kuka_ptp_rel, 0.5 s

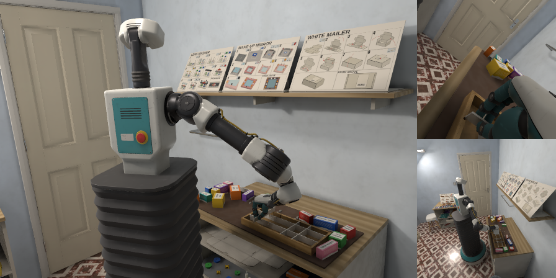R joints -26 57 90 123 -51 -100, 269 -368 66, 19 27 -94, 45 83 33, 0, tips 14 39 124, 24 54 126, 6 53 126, -10 41 60, -22 40 54. Torso joints 460. Base. Camera -963 -568 699, 93 31 -21, 31 -95 -6

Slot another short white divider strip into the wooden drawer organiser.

PTP_REL {A1 -1.17, A2 0.23, A3 3.79, A4 -7.43, A5 2.88, A6 6.46}
